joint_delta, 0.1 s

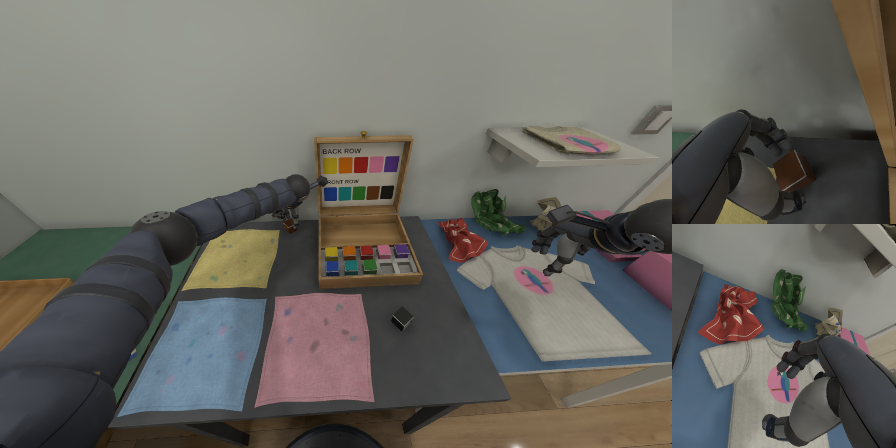R joints 118 85 -117 116 -116 66 -127, 498 -431 973, 0 0 -100, 96 -29 0, 51, tips 14 14 124, 24 80 125, 6 81 125, -9 40 66, -22 39 59. L joints 79 21 -91 57 46 -78 89, 720 221 843, 0 0 -100, -71 -71 0, 47, tips 15 -15 125, 24 -78 126, 7 -78 125, -10 -40 66, -21 -39 59. Torso joints 652. Base. Head 5 42. Camera 134 7 1371, 74 7 -67, 9 -100 0

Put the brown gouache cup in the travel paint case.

R499500499500499499501501t500500500i500500500m500500499r500500500l500500500 L496500499497498505502501t500500500i500501500m500501500r500500500l501500499 E500500
